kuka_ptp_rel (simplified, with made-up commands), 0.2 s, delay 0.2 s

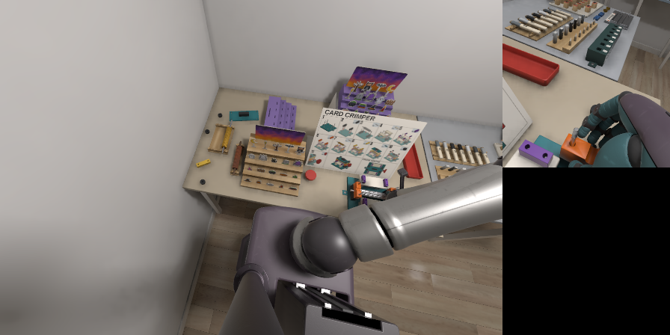R joints 62 62 7 109 7 -36 25, 375 -412 71, 41 1 -91, 8 -100 3, 27, tips 15 26 124, 21 68 126, 4 68 125, -13 68 122, -27 70 110. Torso joints 867. Base. Camera 2 163 880, 42 8 -90, 19 -98 0

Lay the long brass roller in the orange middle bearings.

PTP_REL {A1 -0.20, A2 -3.95, A3 -0.09, A4 1.68, A5 0.73, A6 2.24, A7 -0.14}
GRIP(27.4)
